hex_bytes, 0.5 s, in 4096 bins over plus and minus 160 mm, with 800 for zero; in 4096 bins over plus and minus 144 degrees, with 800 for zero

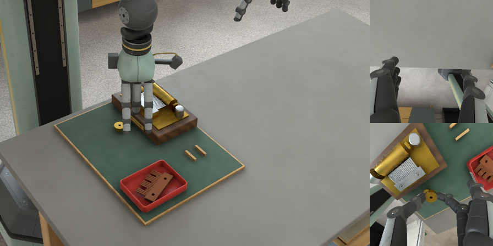R -51 730 904, -1 100 0, 16 0 -99, 18, tips 0 -19 145, 23 79 145, 0 17 146, -23 88 141. L 254 652 1242, 0 100 0, -80 0 -60, 126, tips 0 76 145, 23 -74 147, 0 -74 147, -23 -74 147. Base. Camera 830, 6 65 76, 100 -8 0

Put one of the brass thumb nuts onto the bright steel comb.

88A7567FB80080471BF88800800800800800800800800800800800800800800800800800800000800800800800800800800800800800800800800800800
